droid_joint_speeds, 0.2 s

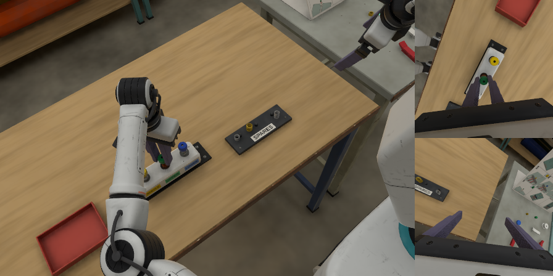R joints 70 70 -40 119 -107 106 22, 465 -388 202, 44 -15 -88, 20 -94 26, 128. L joints 85 22 -70 64 -103 104 163, 582 166 93, 0 0 -100, 84 55 0, 24. Torso joints 330. Base. Camera 126 289 860, 47 -27 -84, -61 -79 -9

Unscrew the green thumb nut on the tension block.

[0.00, 0.00, 0.00, 0.00, 0.00, 0.00, 0.00, 0.00, 0.00, 0.00, 0.00, -0.01, 0.00, 0.00, 0.03, 1.00, 0.000, 0.000, 0.000, 0.00]
